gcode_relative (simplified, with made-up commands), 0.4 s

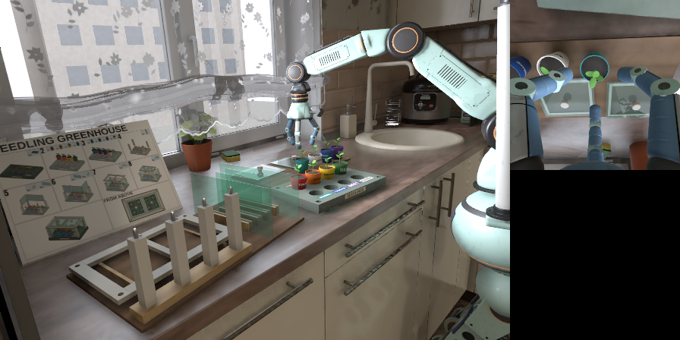R 564 207 122, -1 0 -100, 51 86 0, 64, tips 0 -40 146, 35 20 147, -34 20 146. Base. Camera -251 1159 397, 72 -63 -28, -67 -74 -7

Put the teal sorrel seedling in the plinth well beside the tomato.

G91 G1 X-1.2 Y0.3 Z-44.9 A0.0 B0.0 C0.0 S64.0
